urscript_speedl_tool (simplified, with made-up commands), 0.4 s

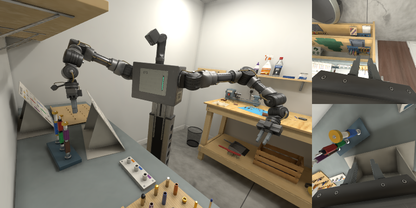R -422 291 737, 15 98 -15, -41 20 89, 38. L 635 366 708, -55 74 -39, 51 -7 -86, 22. Base. Camera 1341, 3 28 96, 100 -9 0

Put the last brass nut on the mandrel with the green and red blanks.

right: speedl(in_tool([0.057, 0.231, 0.019, 0.13, -0.07, -0.60]), a=5)
right: rq_move(168)
left: speedl(in_tool([0.000, 0.000, 0.000, 0.00, 0.00, 0.00]), a=5)
left: rq_move(203)
set_base([0.000, 0.000, 0.000])
